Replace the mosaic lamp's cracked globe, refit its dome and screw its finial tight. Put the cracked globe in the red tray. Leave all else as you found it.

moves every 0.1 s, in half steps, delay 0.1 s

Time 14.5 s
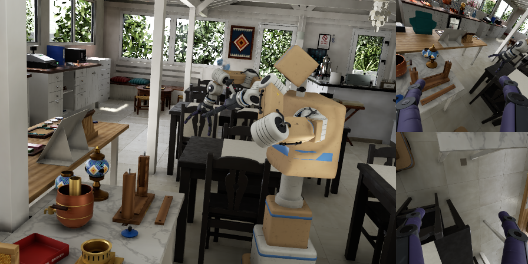C513 R508618784468594511409466524126t500426646i500574647e574546804 L524567648443540571562465570126t500575646i500426647e563565553

B516497517
B522497523
B528496528
B532495532
B536495537
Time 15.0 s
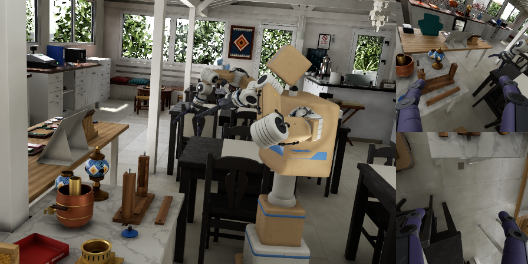C513 R491618777468594509408466518126t500426646i500574647e556546801 L517567643438540567557465574126t500575646i500426647e562565551

B541495541
B543494543
R502496498 B545494546
B546494547
B547494547
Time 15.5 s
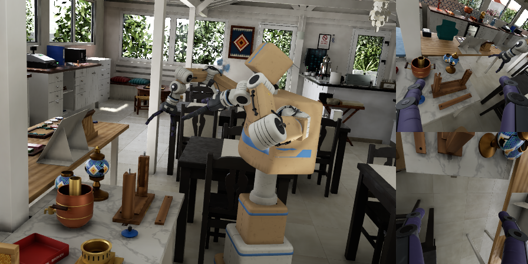C513 R455618759467594504406466504126t500426646i500574647e516546793 L501567630428540557545465582126t500575646i500426647e560565546

B547494547
B547494547
B545494546
B542494543
B539494540
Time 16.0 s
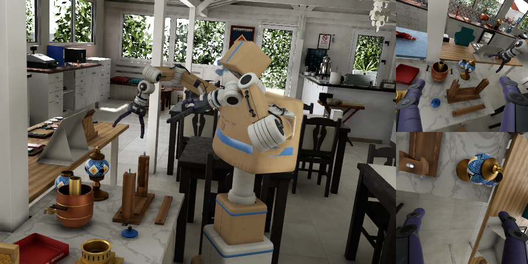C513 R419618732467594498407467487126t500426646i500574647e473546776 L486567613420540544530465589126t500575646i500426647e559565541

B536495536
B532495533
B527496528
B522497523
B517498517
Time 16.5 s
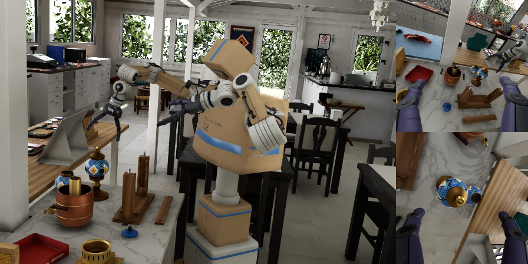C513 R395618708467594494409467475126t500426646i500574647e443546759 L477567599415540533519465592126t500575646i500426647e559565536

B511498511
hold
hold
hold
hold
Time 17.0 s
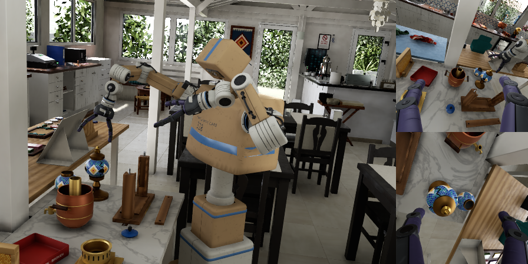C513 R389618701467594493410466472126t500426646i500574647e435546753 L475567595413540530515465592126t500575646i500426647e559565535

hold
R497502510499512488500t500503500i500497500e498490486
R498508523499524475500t500512500i500488500e499478475
R495510533500538464500e493480459
R492512539499548460500t500510499i500489499e483494443
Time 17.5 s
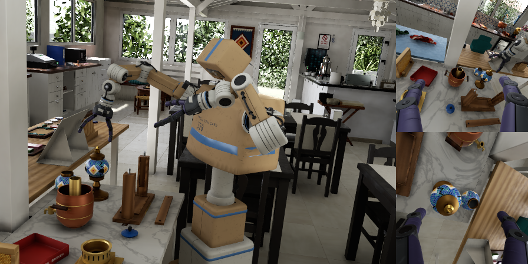C513 R389619703475597495405474480122t500430646i500569647e435544751 L475567595413540530515465592126t500575646i500426647e559565535

R493510532501544465500t500507500i500490500e482502440
R496506522502532477500t500506500i500489500e485502448
R501502512503518488500t500505500i500488500
Rt500506500i500489500
Rt500507500i500489500
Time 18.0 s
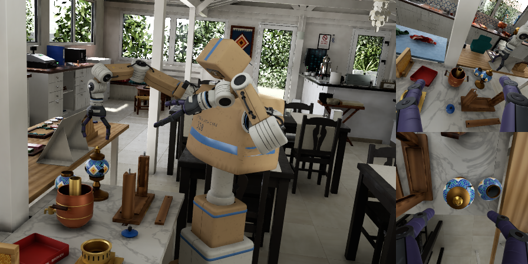C513 R388622710500600500401500512091t500444646i500551647e432543740 L475567595413540530515465592126t500575646i500426647e559565535

Rt500508500i500488500
Rt500508500i500488500
Rt500508500i500495500
Rt500508500i500495500
Rt500508500
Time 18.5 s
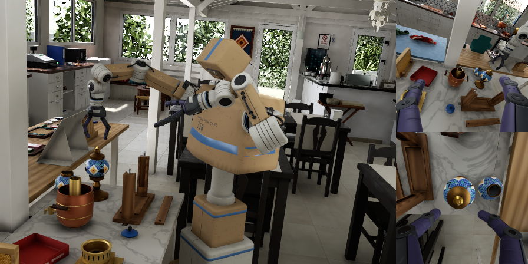C513 R388622710500600500401500512066t500454646i500536647e432544740 L475567595413540530516465592126t500575646i500426647e559565535

Rt500502500i500495499
Rt500516497i500475493
R504500502499502502500t500508500i500495500
R506508501499508502500t500505500i500498501
R510518498500516500500t500512498i500487497
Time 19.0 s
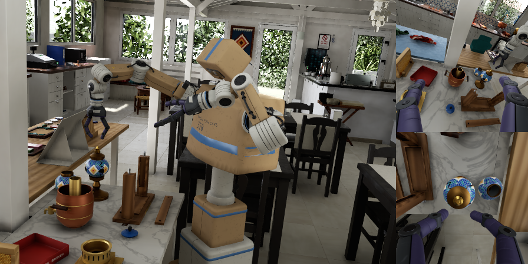C513 R388622711500600500401500513033t500471645i500520644e432544740 L475567595413540530516465592126t500575646i500426647e559565535

R512530499500524500500t500501500i500501501
R513540500499524502500t500501501i500505501
R511546501499516502500
R507544499i500506501
R504532500500502500500
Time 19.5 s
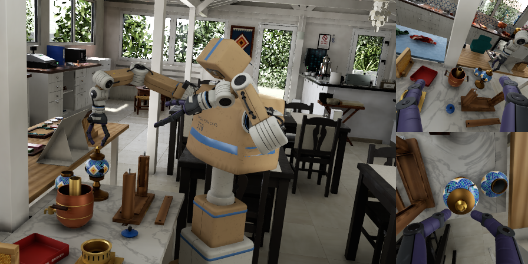C513 R390632710499600500405499530035t500473646i500524646e431549743 L475567595413540530516465592126t500575646i500426647e559565535

R504522500
R502516501
R502514501
hold
hold
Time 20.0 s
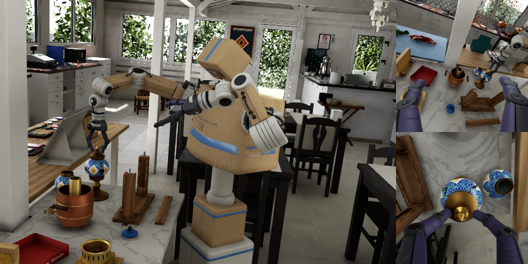C513 R390639710500600500405500531037t500473646i500526646e430553743 L475567595413540530516465592126t500575646i500426647e559565535

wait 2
Rt500503500i500498500
Rt500506500i500495500
hold
Rt500506500i500495500
Rt500506500i500495500
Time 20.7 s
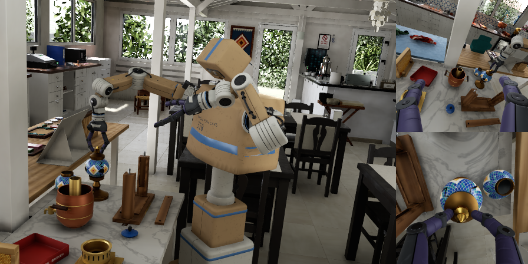C513 R390639710500600500405499531029t500478646i500523646e430553743 L475567595413540530516465592126t500575646i500426647e559565535

Rt500501499i500495500
Rt500500499i500495500
R502498501t500505499i500497499
Rt500524491i500473487
Rt500538479i500454468
Rt500544469i500447454
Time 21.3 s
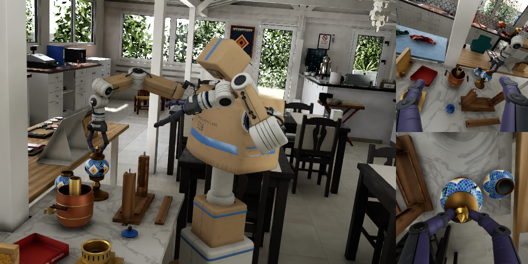C513 R390639710500600500405500531020t500481646i500517646e430553743 L475567595413540530516465592126t500575646i500426647e559565535

Rt500542470
Ri500446454
R502498501t500541472
hold
R501498503500486500500
R499498502500468500500
